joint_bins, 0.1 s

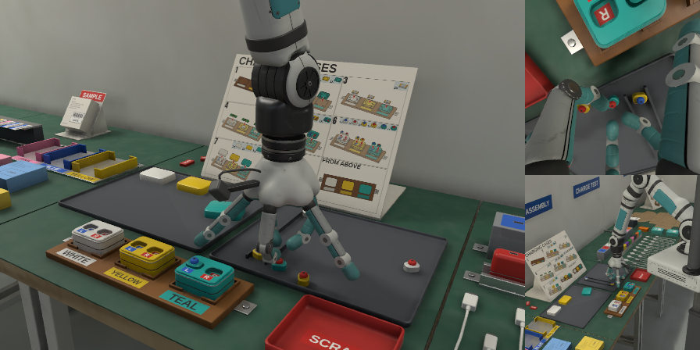R joints -6 48 112 0 19 -25, 518 52 32, 0 0 -100, 86 51 0, 26, tips 0 -21 132, 112 -36 130, 12 17 133, -13 17 133, -113 -37 129. Torso joints 781. Base. Camera 136 -395 370, 57 74 -35, 79 -61 2

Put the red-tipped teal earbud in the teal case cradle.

128 131 127 128 127 128 42 128 128 128 128 128 128 128 128 128 128 128 128 128 128 128 128 128 128 128
